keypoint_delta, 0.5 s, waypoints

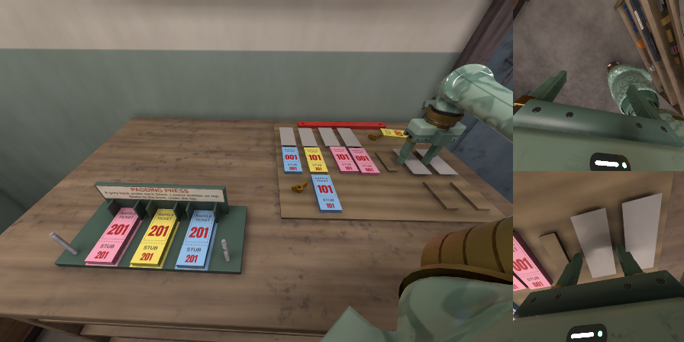R 466 356 453, 1 100 0, 100 -1 -3, 62. L -435 326 -176, 0 100 0, 80 0 60, 110. Base. Head -37 41. Camera 385, 0 66 75, 100 0 0

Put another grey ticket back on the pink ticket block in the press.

R499500500519500500483500500 L500500500 B500500500
